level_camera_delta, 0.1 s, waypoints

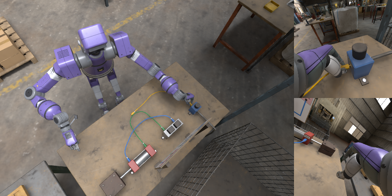R -383 1220 167, 18 91 -37, 40 -41 -82, 29, tips 15 17 124, 15 77 125, 6 44 74, -10 41 66. L 456 1352 547, 27 92 -29, -73 0 -68, 1, tips 14 -36 123, 16 -59 125, 6 -45 63, -10 -43 56. Base. Camera 1404, 6 92 40, 100 -6 0

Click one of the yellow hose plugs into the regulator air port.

R501501499500501500501t500500499i500500500m500500499r500500500 L501499488499500500499t509459476i511547467m500500500r500500500 B500500500
